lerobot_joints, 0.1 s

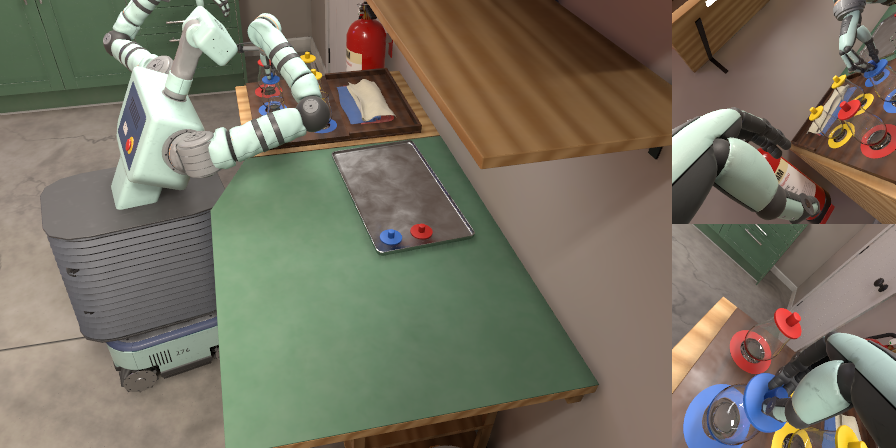R joints 124 39 -46 108 121 -103 67, 465 78 141, 0 0 -100, 43 90 0, 8, tips 12 28 104, 17 48 106, 3 50 105. L joints 145 143 -70 117 162 -89 9, 396 388 222, 34 -25 -91, -73 53 -42, 52, tips 13 -7 105, 18 -71 106, 4 -72 106. Torso joints 30. Base. Camera 3 -1502 943, 30 70 -65, 92 -40 0
{"right_j1.pos": 124.0, "right_j2.pos": 39.4, "right_j3.pos": -46.4, "right_j4.pos": 108.3, "right_j5.pos": 121.1, "right_j6.pos": -103.1, "right_j7.pos": 67.3, "right_grip.pos": 10, "right_thumb_x.pos": 12.2, "right_thumb_y.pos": 28.1, "right_thumb_z.pos": 104.5, "right_index_x.pos": 17.2, "right_index_y.pos": 48.2, "right_index_z.pos": 105.6, "right_middle_x.pos": 3.3, "right_middle_y.pos": 49.9, "right_middle_z.pos": 105.2, "left_j1.pos": 144.9, "left_j2.pos": 142.7, "left_j3.pos": -70.3, "left_j4.pos": 117.4, "left_j5.pos": 162.5, "left_j6.pos": -88.6, "left_j7.pos": 9.4, "left_grip.pos": 64, "left_thumb_x.pos": 12.5, "left_thumb_y.pos": -7.1, "left_thumb_z.pos": 104.6, "left_index_x.pos": 17.9, "left_index_y.pos": -71.4, "left_index_z.pos": 105.9, "left_middle_x.pos": 3.5, "left_middle_y.pos": -71.6, "left_middle_z.pos": 105.6, "t1.pos": 30.3, "forward.pos": 0.0, "left.pos": 0.0, "turn_left.pos": 0.0}

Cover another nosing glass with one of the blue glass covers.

{"right_j1.pos": 124.0, "right_j2.pos": 39.4, "right_j3.pos": -46.4, "right_j4.pos": 108.3, "right_j5.pos": 121.1, "right_j6.pos": -103.1, "right_j7.pos": 67.3, "right_grip.pos": 10, "right_thumb_x.pos": 12.2, "right_thumb_y.pos": 27.1, "right_thumb_z.pos": 104.5, "right_index_x.pos": 17.3, "right_index_y.pos": 49.2, "right_index_z.pos": 105.6, "right_middle_x.pos": 3.3, "right_middle_y.pos": 50.9, "right_middle_z.pos": 105.2, "left_j1.pos": 144.9, "left_j2.pos": 142.7, "left_j3.pos": -70.4, "left_j4.pos": 117.5, "left_j5.pos": 162.5, "left_j6.pos": -88.6, "left_j7.pos": 9.4, "left_grip.pos": 64, "left_thumb_x.pos": 12.6, "left_thumb_y.pos": -6.8, "left_thumb_z.pos": 104.6, "left_index_x.pos": 17.9, "left_index_y.pos": -71.5, "left_index_z.pos": 105.9, "left_middle_x.pos": 3.6, "left_middle_y.pos": -71.8, "left_middle_z.pos": 105.6, "t1.pos": 30.2, "forward.pos": 0.0, "left.pos": -0.1, "turn_left.pos": 0.0}
